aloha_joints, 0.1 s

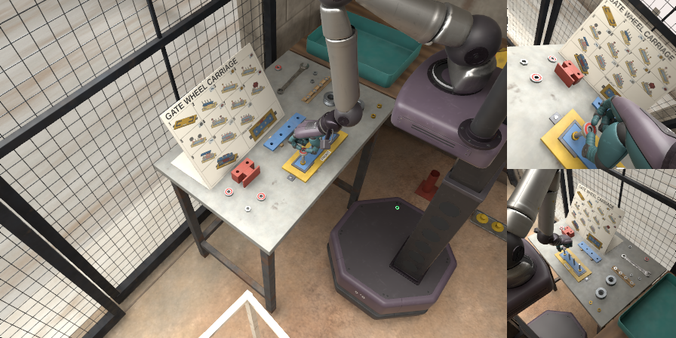R joints -31 69 11 123 26 -52 -7, 356 224 879, 0 1 -100, 97 26 0, 5, tips 17 33 105, 18 61 106, 6 43 74, -10 40 66, -22 39 59. Torso joints 881. Base. Camera -74 897 1883, 41 -42 -81, -76 -65 -6
[-0.536, 1.198, 0.192, 2.148, 0.446, -0.903, -0.117, 0.05, 0.017, 0.033, 0.105, 0.018, 0.061, 0.106, 0.006, 0.043, 0.074, -0.010, 0.040, 0.066, -0.022, 0.039, 0.059, 0.881, 0.000, 0.000, 0.000]

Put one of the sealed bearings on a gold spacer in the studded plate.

[-0.538, 1.233, 0.188, 2.126, 0.439, -0.911, -0.113, 0.06, 0.017, 0.032, 0.106, 0.017, 0.063, 0.108, 0.006, 0.043, 0.074, -0.011, 0.040, 0.066, -0.021, 0.038, 0.059, 0.880, 0.000, 0.000, 0.000]
